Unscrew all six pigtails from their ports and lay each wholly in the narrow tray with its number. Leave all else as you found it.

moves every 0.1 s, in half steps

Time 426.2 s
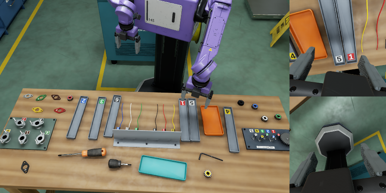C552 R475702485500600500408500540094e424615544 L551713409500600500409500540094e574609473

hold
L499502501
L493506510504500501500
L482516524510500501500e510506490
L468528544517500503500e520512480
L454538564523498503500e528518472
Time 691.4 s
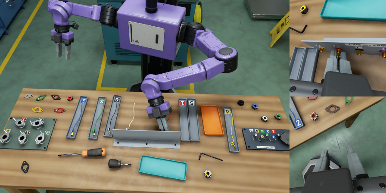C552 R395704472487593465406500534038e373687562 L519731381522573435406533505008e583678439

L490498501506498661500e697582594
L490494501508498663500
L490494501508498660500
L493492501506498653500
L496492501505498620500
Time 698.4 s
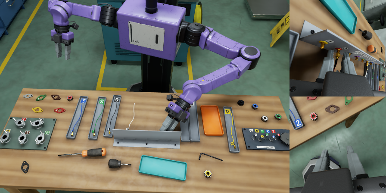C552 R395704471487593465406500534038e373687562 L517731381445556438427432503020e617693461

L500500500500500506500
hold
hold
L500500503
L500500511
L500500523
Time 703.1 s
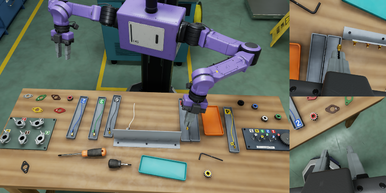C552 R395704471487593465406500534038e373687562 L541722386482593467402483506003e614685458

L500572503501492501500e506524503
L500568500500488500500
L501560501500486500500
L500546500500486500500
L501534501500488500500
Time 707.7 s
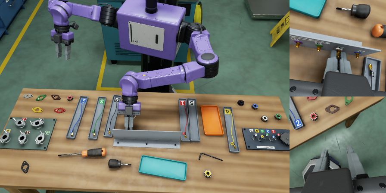C552 R395704471487593465406500534038e373687562 L478732382493576436400494504008e563681435

L494496500505500595500
L493494499505500623500e651580523
L492494500506498630500
L493494501506498619500
L496494501506498590500
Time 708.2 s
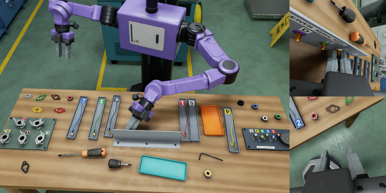C552 R395704472487593465406500534038e373687562 L477731382441551437432426503008e588695439

L497496503504500561500
L499498501503500534500
L499498501503500514510
L501500501500500489507
L503502500498500459500
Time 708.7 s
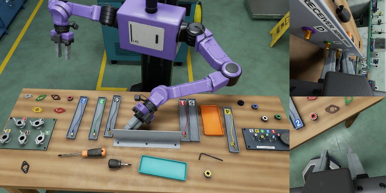C552 R395704471487593465406500534038e373687562 L477730382433542438446416502015e593701441

Re500502500 L506502500497500418500e435428469
L508502500495500380500
L508502503495500352500e339392461
L510500504496500336500e298396474
L511498506495500329500e269412497
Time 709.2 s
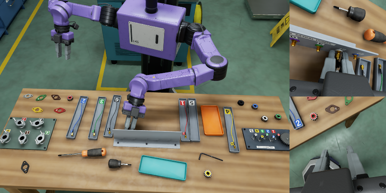C552 R395704471487593465406500534038e373687562 L478732381484575436402482503015e573685435

L513494504495500329500e257444521
L513490504494500333500e263480543
L510488504494500344500e282518557
L506486506494500378500e336532554
L501488504495500417500e394536541
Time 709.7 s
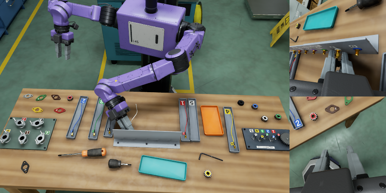C552 R395704471487593465406500534038e373687562 L480731382553553434432573503015e531681441

L500490503497500455500
L501496501499500482485
L499500501500500511500
L497502500500500540500
L494504500503500582500e602462463
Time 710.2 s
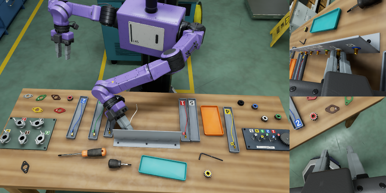C552 R395704472487593465406500534038e373687562 L480731382554551433433574503008e527682443

L492502500505500620500e660466450
L492502500506498647500
L490500501509498661500e730518464
L490498501508498665500e735556485
L490496501509498667500e725586509
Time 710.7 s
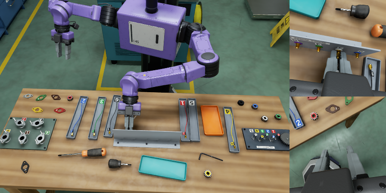C552 R395704472487593465406500534038e373687562 L478731382486575435401486505008e563681435

L490494501509498661500e697604529
L490494501509498650500
L494494503509500616500
L494496503507500578500
L497498503504500541500
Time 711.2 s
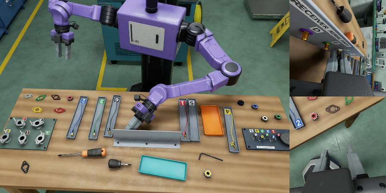C552 R395704471487593465406500534038e373687562 L477730382434542438444417502008e592699441

L497500503503500517510
L499500501500500489507
L503502500500500460500
L506502500497500418500
L508502500495500380500e387400461
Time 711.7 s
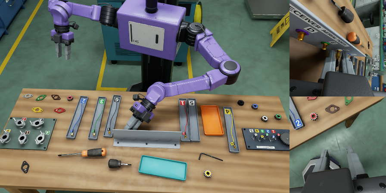C552 R395704471487593465406500534038e373687562 L477731382440550438435424502015e590696440

L510502501495500352500
L511502503495500335500e298394477
L513498504495500329500e271414498
L513492504495500329500e258448522
L513490504494500333500e263484543
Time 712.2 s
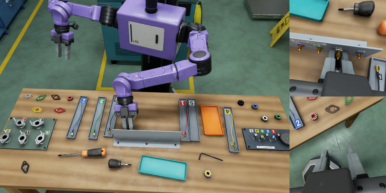C552 R395704471487593465406500534038e373687562 L479732381518574435404527504015e555678435

L509488506494500344500e284520559
L506488506495500380500e336532554
L501490504497500418500e394536541
L500492503497500455500
L501496501499500482485
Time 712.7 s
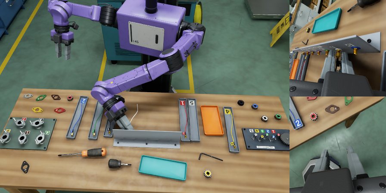C552 R395704471487593465406500534038e373687562 L480731382559546434441580503015e525682444

L499500501499500513500
L497502500500500542500
L494502500503500585500e604462460
L492502500505500620500
L490502501506498647500e705486450
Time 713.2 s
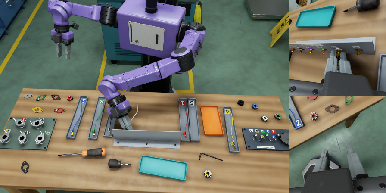C552 R395704472487593465406500534038e373687562 L480731382534567434413548504008e536678439

L490500501508498660500e730516464
L490498501508498663500e730556483
L490496501509498664500e721586508
L490494501509498658500e692602527
Re499502499 L492492503509498647500e659610542
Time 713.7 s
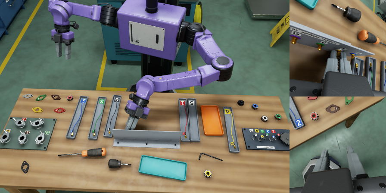C552 R395704472487593465406500534038e373687562 L477731382456563437416445504008e579687436

L494494503508500612500
L497496503505500575500
L497498503503500540500
hold
hold
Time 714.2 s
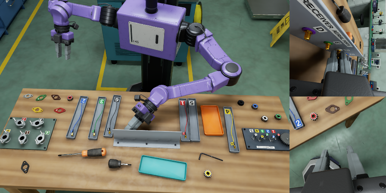C552 R395704471487593465406500534038e373687562 L477730382433541438447416502008e593700441

hold
hold
hold
L500500503500502480510
L503500503500500458507
L506502500498500417500
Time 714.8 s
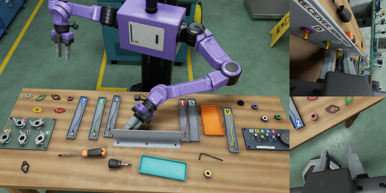C552 R395704471487593465406500534038e373687562 L477730382436545438441419502015e592698441

L508504500495500380500e384394464
L510502501495500352500e337388465
L511500503495500337500e298398480
L513496504495500332500e271418501
L513494504495500332500e260450524
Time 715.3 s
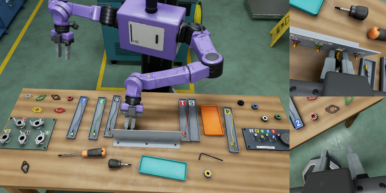C552 R395704471487593465406500534038e373687562 L478732382494576436400495503015e563680435

L513490504494500336500e264486545
L510488504494500347500e285522557
L504488504494500381500e339536554
L501488504495500419500e396536540
L501492504497500455500
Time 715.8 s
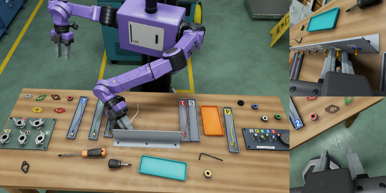C552 R395704471487593465406500534038e373687562 L480731382553553434432573503015e527681443

L501496501499500482485
L499500501500500511500
L497500500500500540500
L494502500503500582500e603462461
L492502500505500620500
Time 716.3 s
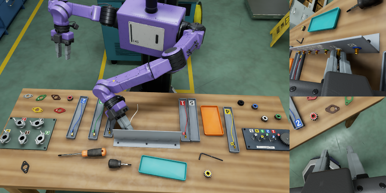C552 R395704471487593465406500534038e373687562 L480731382551554433429570503008e530679442

L490502501506498647500e705480450
L490500501509498661500e732516462
L490498501508498665500e736554483
L490494501509498667500e726582508
L490494501509498661500e698604527
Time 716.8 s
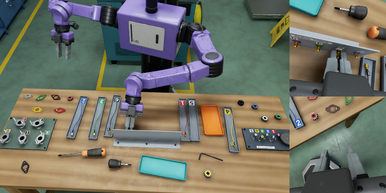C552 R395704472487593465406500534038e373687562 L478731382477573436403474505008e572682435

Re500498500 L490492501509498650500e660614540
L494494503509500616500
L496494504506500579500
hold
L499498504503500517510
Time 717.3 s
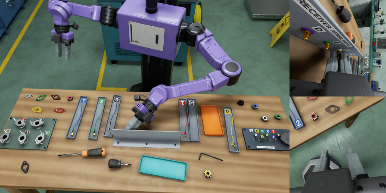C552 R395704471487593465406500534038e373687562 L477730382433541438446416502008e593700441

L500500503500500489507
L504502501498500459500
L506504497497500418500
L508504497495500380500e387392464
L510502501495500352500e337384465
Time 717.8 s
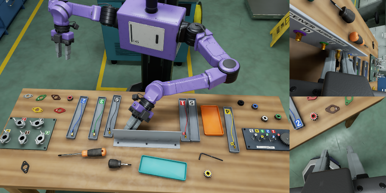C552 R395704471487593465406500534038e373687562 L477731382448558437424435503015e586691438

L513500504496500336500e298390480
L511496506495500329500e268414501
L513494504495500329500e254448524
L511492506494500333500e258488545
L510488504494500344500e282526557
